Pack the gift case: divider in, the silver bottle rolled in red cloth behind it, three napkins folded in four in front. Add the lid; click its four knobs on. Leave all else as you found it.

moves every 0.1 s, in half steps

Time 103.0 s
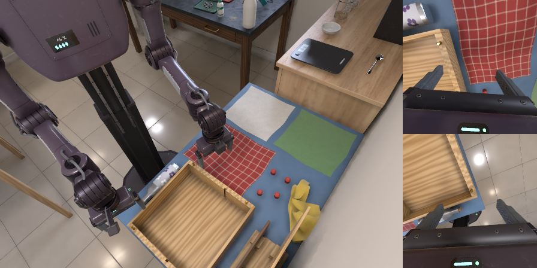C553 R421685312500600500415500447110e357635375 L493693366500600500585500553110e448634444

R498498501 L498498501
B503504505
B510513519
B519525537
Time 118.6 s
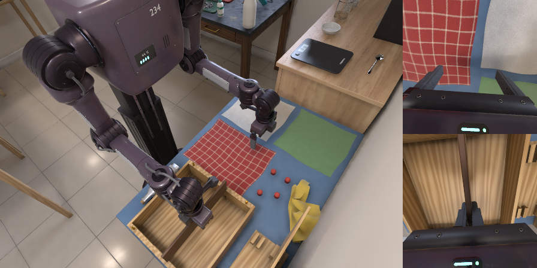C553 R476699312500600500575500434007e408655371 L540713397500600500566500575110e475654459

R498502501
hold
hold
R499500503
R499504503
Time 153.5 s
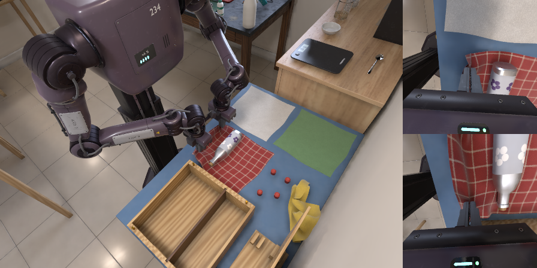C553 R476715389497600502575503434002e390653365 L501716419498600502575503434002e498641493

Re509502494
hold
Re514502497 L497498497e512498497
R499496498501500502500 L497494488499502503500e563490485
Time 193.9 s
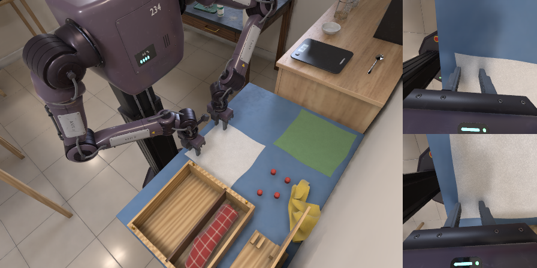C553 R469725393500600500575500434036e387651361 L500725426499600500575500434037e543616477

L497500499
hold
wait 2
R497502499 L498502501
R497506499 L498504501
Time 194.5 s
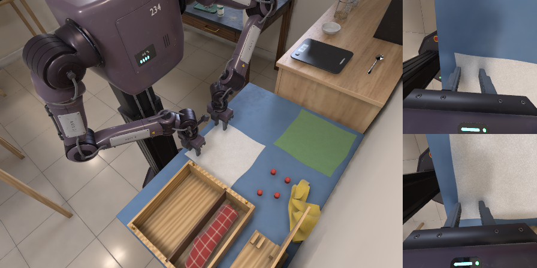C553 R470725393500600500575500434036e387651361 L500725425499600499575500434037e543616477

R498506501 L497504499502500499497
R497508499 L497506499
hold
R498506501 L498506501500500500509
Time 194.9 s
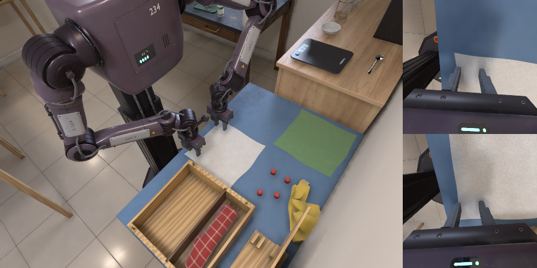C553 R470725393500600500575500434036e388651361 L500725425500600500575500434035e543616477

hold
R497506499500498500494 L498504501500500500496
L500504500
R499504498500500500490 L502504499500500500490
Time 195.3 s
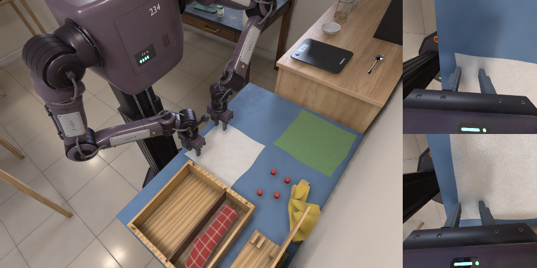C553 R470725393500600500575500434029e388652361 L500725425500600500575500434036e543616477

R501504497 L503504497
R500506496500500500494 L503506497500500500490
R502506495 L503504497500500500493
R502506495500500500495 L503504497500500500490
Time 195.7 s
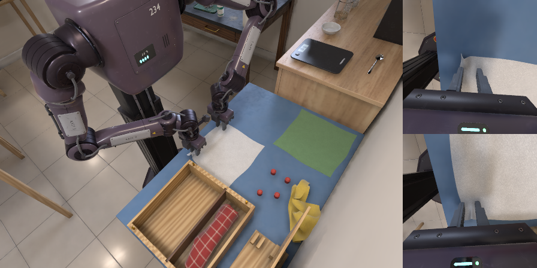C553 R471725393500600500575500434016e388652362 L500725425500600500575501434026e543616476

R502506495 L505506496
R502506495500500500494 L507506495499500498490
R501506493 L507506495
R501506493498500501497 L507504495500500500492
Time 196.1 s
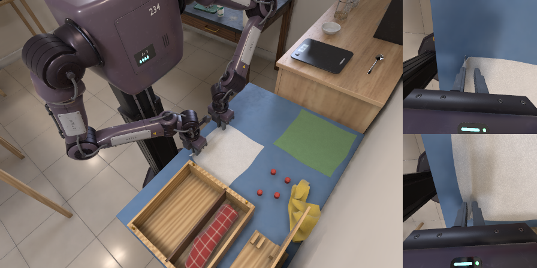C553 R471725392500600500575501434005e388652363 L501725424500600500575500434010e543616476

L507504495
R500506496500500500495 L507506497
R501506493 L507506495499500498495
R501506493 L509504494
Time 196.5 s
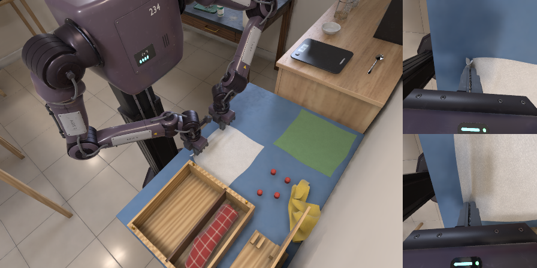C553 R472725391500600501576501434002e389652363 L502725423499600500575500434002e544616476

hold
R498508494 L504506500
hold
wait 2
R498498494 L504498500
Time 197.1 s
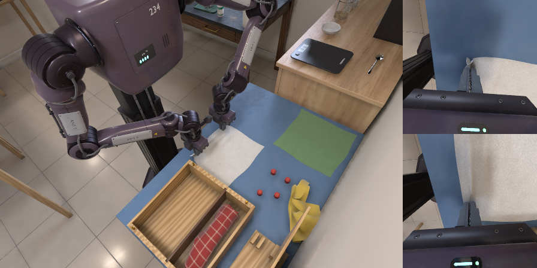C553 R472725391500600500576501434001e389652363 L502725423499600500575500434002e544616476

R499488492 L506488500
R501474491 L507474497502500499500
R501464491 L507464497
R504464488 L510462494
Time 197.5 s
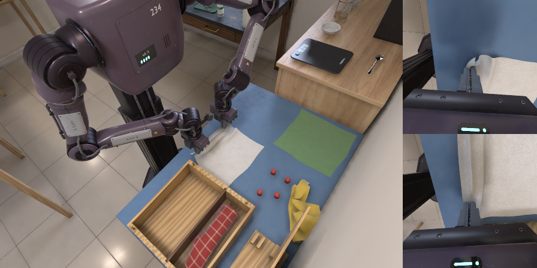C553 R474719390500600501575500434001e389652362 L504719421499600500575501434002e544614476

R508466484499500503500 L513464490504500499500
R514468481500500504500 L518468486504500500500
R515470479501500504500 L521472483505500502500
R516474476501500504500 L522474480
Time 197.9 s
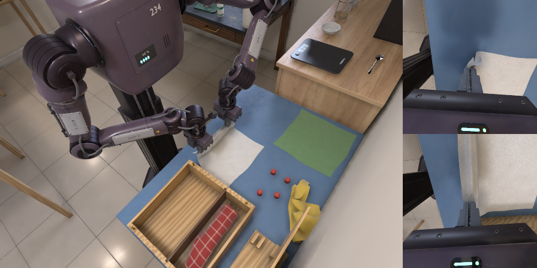C553 R478712386498600502576503435001e390652364 L507713417498600502575503434002e546613474

R518478475501502504500 L522476480505500502500
R520482475501500504500 L526480479
R522484474502500506500 L528484478503500503500
R523488471502500506500 L527486476503500503500
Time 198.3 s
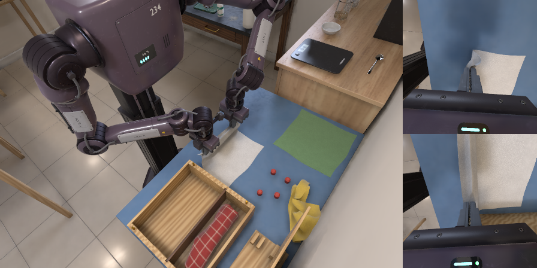C553 R483709381495600504575506434001e395654368 L513709412495600504575506434002e548611471

R523492471501500504500 L529490475505500502500
R522496469501500504500 L531496475505500502500
R524498469502500506500 L528500474505500502500
R525502471504500505500 L529502475505500502500
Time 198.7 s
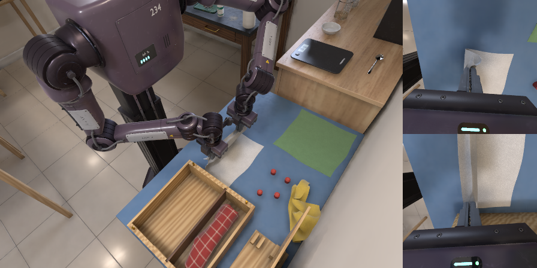C553 R490708375492599507575510435001e402654371 L519708406492599507575510434002e549611466

R523506471 L529504475505500502500e507498469
R521510472501500504500 L528510478503500503500e505498470
R521516472502500506500 L526514479503500503500
R519520473 L524518480
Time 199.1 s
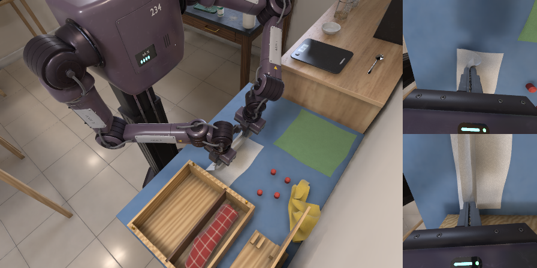C553 R495711369489599509575514435001e410654373 L525711401489599509574514434002e550612460

R518522475501500504500 L525522481504500500500
R517526478 L521526483504500500500
R513530480501500502500 L518530486503500501500
R508534484501500502500 L514534492503500501500
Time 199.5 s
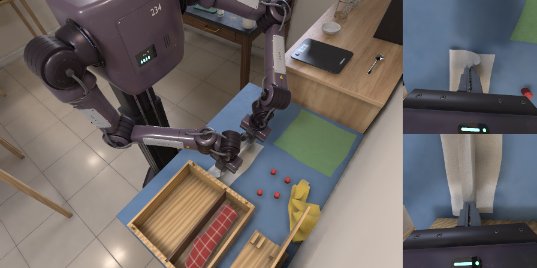C553 R500717365488599511575516435001e416654373 L530717396487599511574516435002e549614454

R504536488 L509534494
R501528491 L506528498
R499520492 L506520500
R498512494 L505512502
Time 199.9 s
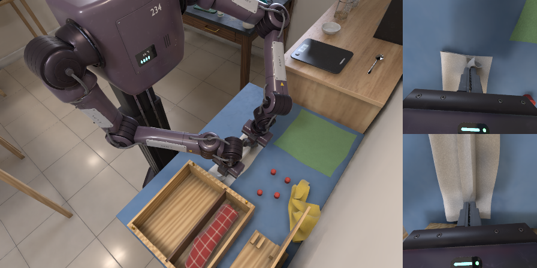C553 R501723364488599511575516435001e419654372 L531723395487599511574517435002e548617451

hold
hold
hold
R497498499500500500500 L497498499500500500500
hold
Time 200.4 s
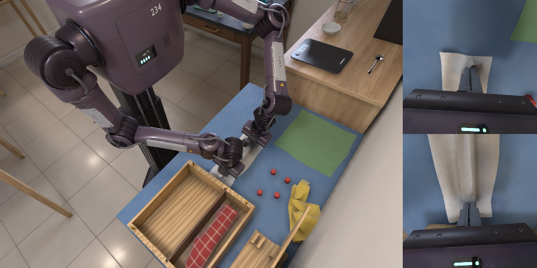C553 R501723364488599511575516435001e419654372 L531723395487599510574517435002e547617451

hold
hold
R498498501 L498498501500500500500
hold
R497500499
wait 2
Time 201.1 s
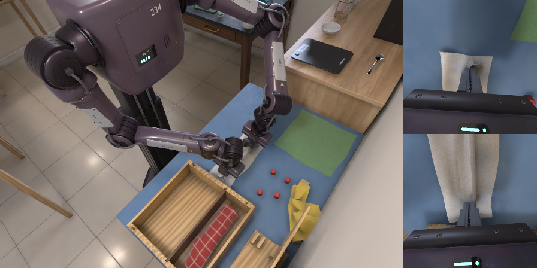C553 R501723364488599511575516435001e419654372 L531723395486599510574517435002e547617451

hold
R497498499500500500518 L498500501500500500518
hold
L498498501
hold
L497498499
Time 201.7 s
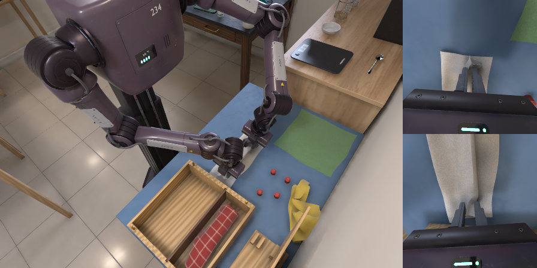C553 R501723364488599511575516435020e419654372 L531723395486599510574517435016e548617451

hold
L499498498501500497500
R500500494 L504498499
R504500488497502499503 L509500496500500496503
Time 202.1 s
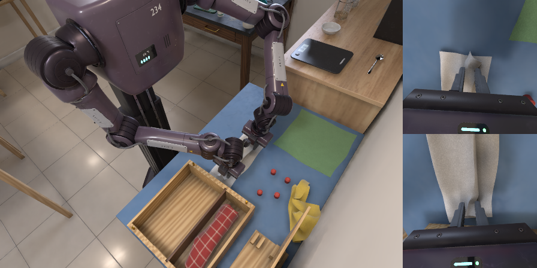C553 R501723363488599511575516435019e419654372 L531723395487599511574517435020e547617450

R513498484494502496500 L517498489498500494500
R520494479493502494506 L520492481495500493505
R520486481493506492500 L521484483494500491500
R520474485492512490509 L521474487494498490509
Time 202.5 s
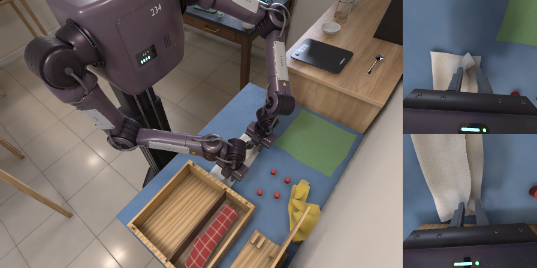C553 R505722359492599506573510432026e421654369 L536722392492599508575511434028e548616450

R516460491490518491500 L519460493491496489500
R510454498490524491503 L517452500492494490508
R505460507493528492500 L522458506493490492500
R505472513496530495500 L525470509496486495508
